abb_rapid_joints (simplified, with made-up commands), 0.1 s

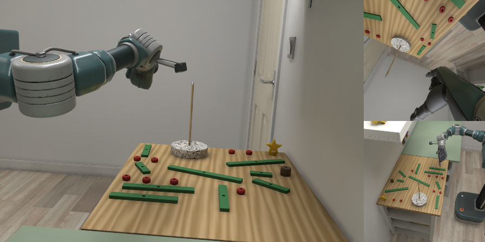R joints 85 28 -76 100 -56 46 -19, 483 192 325, 5 98 18, -31 19 -93, 72, tips 15 -12 123, 16 106 124, 6 44 74, -10 40 66, -21 39 60. Torso joints 631. Base. Camera 643 -924 409, -5 98 -21, 100 7 5
MoveAbsJ [85.1,28.0,-76.3,100.2,-56.1,45.6,-19.4], v10, fine, tool0;
g_MoveTo 71.9;
Set_thumb [15.1,-12.3,123.0];
Set_index [15.5,105.5,123.8];
Set_middle [5.9,43.7,74.3];
Set_ring [-9.9,40.0,66.2];
Set_little [-21.1,39.0,59.9];
Set_torso [630.7];
Set_base [0.0,0.0,0.0];

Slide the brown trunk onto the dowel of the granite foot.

MoveAbsJ [82.6,28.5,-76.1,97.6,-41.3,33.2,-0.8], v300, fine, tool0;
g_MoveTo 71.8;
Set_thumb [14.9,-12.0,123.1];
Set_index [15.7,105.6,124.2];
Set_middle [5.9,43.7,74.2];
Set_ring [-10.0,40.3,66.2];
Set_little [-21.4,39.2,60.1];
Set_torso [629.6];
